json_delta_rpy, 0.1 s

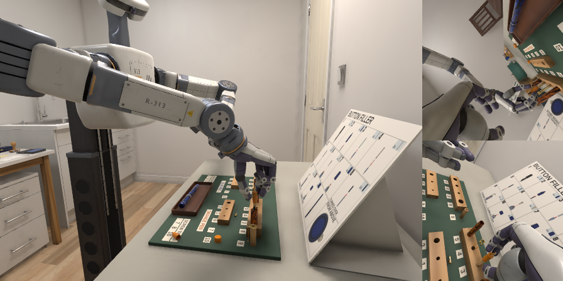R 542 -276 891, 7 4 -100, 70 71 8, 21, tips 14 29 124, 23 64 125, 6 65 126, -10 40 66, -21 39 59. L 477 -120 980, 77 -64 0, 64 77 0, 30, tips 15 -24 124, 24 -69 126, 6 -69 125, -10 -40 66, -22 -39 60. Base. Camera 570 -825 1121, -22 96 -18, 97 22 -3

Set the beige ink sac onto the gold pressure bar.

{"right": {"position": {"x": 0.7, "y": 0.0, "z": 0.8}}}
